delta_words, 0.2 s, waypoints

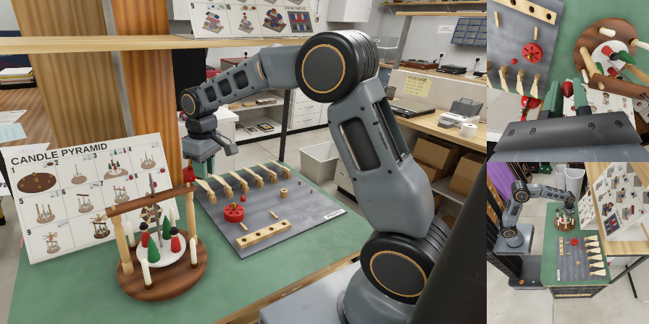R -98 370 647, 0 100 0, -50 0 -87, 20. Base. Camera 622, 1 47 88, 100 -2 0

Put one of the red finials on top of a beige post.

R left 34 up 24 near 41 ccw 3 close 10 B500500500
